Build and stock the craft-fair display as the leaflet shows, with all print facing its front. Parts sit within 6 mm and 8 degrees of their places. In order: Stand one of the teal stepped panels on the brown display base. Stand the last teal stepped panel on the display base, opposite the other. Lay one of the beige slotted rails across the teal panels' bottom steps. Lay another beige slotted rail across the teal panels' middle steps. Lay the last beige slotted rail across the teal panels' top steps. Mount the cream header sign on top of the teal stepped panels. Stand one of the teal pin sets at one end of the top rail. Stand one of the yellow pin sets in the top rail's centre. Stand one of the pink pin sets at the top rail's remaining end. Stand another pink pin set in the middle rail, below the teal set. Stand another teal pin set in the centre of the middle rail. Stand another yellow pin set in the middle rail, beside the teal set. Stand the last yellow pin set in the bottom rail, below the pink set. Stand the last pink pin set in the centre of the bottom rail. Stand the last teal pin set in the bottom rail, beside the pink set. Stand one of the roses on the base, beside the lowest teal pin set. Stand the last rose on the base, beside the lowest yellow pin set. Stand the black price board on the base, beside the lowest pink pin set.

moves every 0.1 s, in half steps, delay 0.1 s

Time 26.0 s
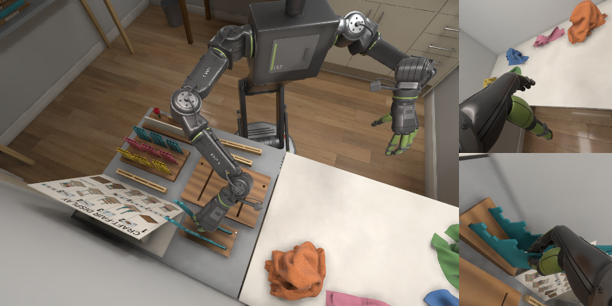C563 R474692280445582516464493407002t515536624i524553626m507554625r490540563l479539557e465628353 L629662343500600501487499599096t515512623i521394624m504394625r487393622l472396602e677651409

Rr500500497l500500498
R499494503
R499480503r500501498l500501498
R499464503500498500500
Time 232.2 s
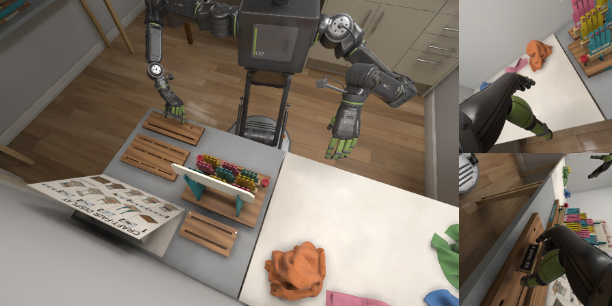C563 R429707401480582447593500464053t515500624i515593626m506544574r490541566l478539559e419627497 L584661340500600500521500598096t515512623i521394624m504394625r487393622l472396602e651652386

Rt500505500i500497500
Rt500505500i500497500
Rt500505500i500497500
Rt500505500i500497500
Rt500501500i499500500
Rt500505500i500495500m500500499r500500499l501500499
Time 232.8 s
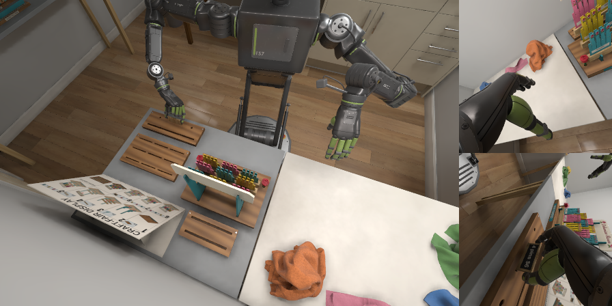C563 R429707402480582447593500464045t515506624i515589626m506544574r490541566l478539559e419627497 L584661340500600500521500598096t515512623i521394624m504394625r487393622l472396602e651652386

Rt500510500i500491500m500500497r500500497l501500497
Rt501512500i501489500
Rt501513500i501488500m500500497r500500497
Rm500500497r500500497l501500498
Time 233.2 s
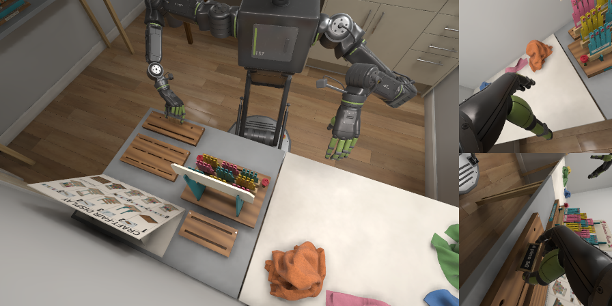C563 R429707402480582447593500464043t515507624i515588626m506544572r490541564l479539558e419627497 L584661340500600500521500598096t515512623i521394624m504394625r487393622l472396602e651652386

Rm500500497l501501498
Rm500500497r500500497l500500498
R502494499m500500497r500500497l500500498
R502480499
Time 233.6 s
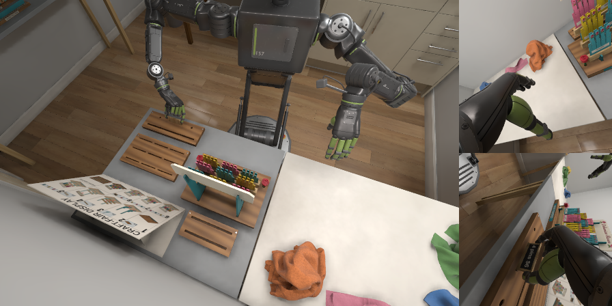C563 R429707402480582447593500464043t515508625i515588626m506544568r490540561l479540555e419627497 L584661340500600500521500598096t515512623i521394624m504394625r487393622l472396602e651652386

R504464500m500500497r500501497l500501498
R515456493
R527456483
R550464462m500501498r499501498l500501499
